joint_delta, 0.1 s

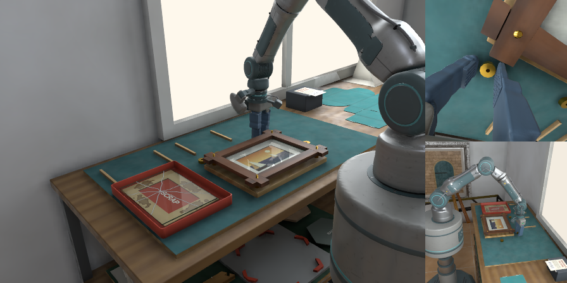R joints 0 49 94 5 39 -26, 617 15 25, -3 5 -100, -39 92 6, 31. Torso joints 227. Base. Camera -416 672 557, 83 -39 -40, -45 -89 -6

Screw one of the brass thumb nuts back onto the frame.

R501502498500500500497 B500500500
